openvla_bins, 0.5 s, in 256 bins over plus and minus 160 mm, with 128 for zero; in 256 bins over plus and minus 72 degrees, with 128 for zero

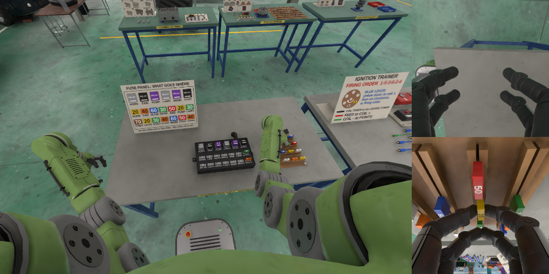R 455 36 894, 57 40 72, -12 -82 55, 3, tips 18 -8 146, 18 10 146, -18 6 146, -18 -4 146. L -505 170 705, 0 56 83, -13 -82 55, 60, tips 19 38 147, 18 -38 147, -18 -37 147, -18 38 146. Base. Head -7 56. Camera 810, 0 -56 -83

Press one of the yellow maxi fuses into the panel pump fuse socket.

111 107 88 128 128 129 0 128 131 126 128 125 126 128 125 125 128 131 126 128 128 128 128 128 128 121 128 128 128 128 128 128 128 128 128 128 128 128 128 128 128 128 128
